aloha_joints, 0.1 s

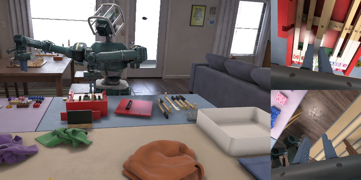R joints 81 116 -65 107 -81 104 19, 217 -569 176, -1 0 -100, -43 -90 0, 28. L joints 102 7 -97 104 -81 83 109, 350 -48 97, 2 0 -100, 23 -97 0, 12. Torso joints 265. Base. Camera 1622 259 507, -95 -2 -30, -4 100 4
[1.776, 0.130, -1.687, 1.817, -1.410, 1.440, 1.898, 0.10, 1.406, 2.028, -1.142, 1.871, -1.411, 1.821, 0.325, 0.26, 0.265, 0.000, 0.000, 0.000]

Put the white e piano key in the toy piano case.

[1.761, 0.128, -1.702, 1.818, -1.428, 1.427, 1.901, 0.00, 1.406, 2.028, -1.142, 1.871, -1.411, 1.822, 0.325, 0.26, 0.265, 0.000, 0.000, 0.000]
